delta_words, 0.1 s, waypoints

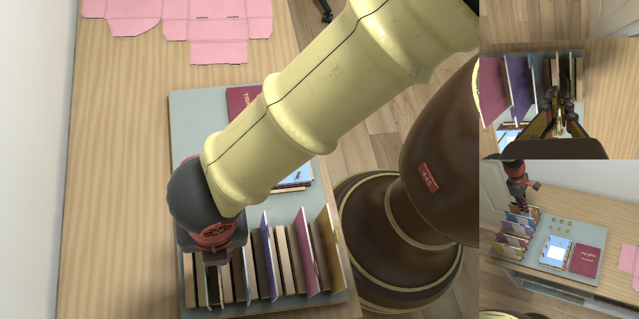R -29 660 138, 0 100 0, -99 0 -12, 3. Base. Camera 1555, 1 91 42, 100 -1 0

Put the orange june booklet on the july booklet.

R right 1 up 83 away 1 tipaway 0 close 3 B501500500
